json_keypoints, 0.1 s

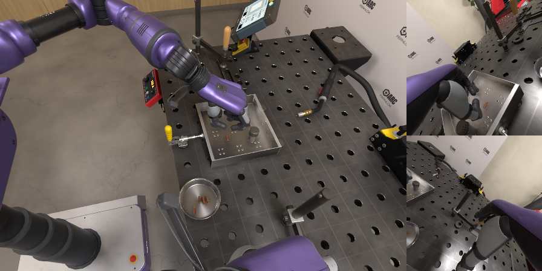R 738 -313 290, 0 0 -100, 100 0 0, 168, tips 26 -19 216, 37 182 218, 7 183 219, -22 184 213, -49 181 180. L 844 186 85, 14 -5 -99, -89 43 -15, 2, tips 29 -62 195, 31 -103 198, 10 -76 129, -17 -70 115, -37 -68 104. Camera 606 -301 826, 14 53 -83, 97 -23 2
{"right": {"points": [738.2, -313.2, 410.0, 644.1, -313.3, 290.1, 832.1, -313.6, 289.9], "thumb": [26.2, -18.5, 216.2], "index": [36.9, 182.4, 218.3], "middle": [7.0, 183.2, 219.3], "ring": [-21.9, 183.9, 212.8], "little": [-49.1, 180.8, 180.0]}, "left": {"points": [827.6, 191.2, 203.2, 834.7, 190.2, 82.9, 854.2, 180.9, 86.2], "thumb": [29.4, -61.6, 195.4], "index": [31.5, -103.3, 197.8], "middle": [10.2, -76.1, 129.4], "ring": [-17.4, -70.2, 114.8], "little": [-37.4, -68.3, 104.2]}}

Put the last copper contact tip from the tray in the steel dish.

{"right": {"points": [738.4, -313.4, 409.6, 644.4, -313.4, 289.5, 832.4, -313.8, 289.6], "thumb": [26.1, -18.5, 216.2], "index": [36.9, 182.3, 218.3], "middle": [6.9, 183.1, 219.3], "ring": [-22.0, 183.8, 212.8], "little": [-49.1, 180.7, 180.0]}, "left": {"points": [826.0, 191.5, 195.1, 834.3, 190.4, 74.9, 853.5, 181.4, 78.2], "thumb": [29.3, -61.6, 195.4], "index": [31.4, -102.8, 197.2], "middle": [10.2, -76.1, 130.4], "ring": [-17.4, -70.2, 115.8], "little": [-36.4, -68.3, 104.2]}}
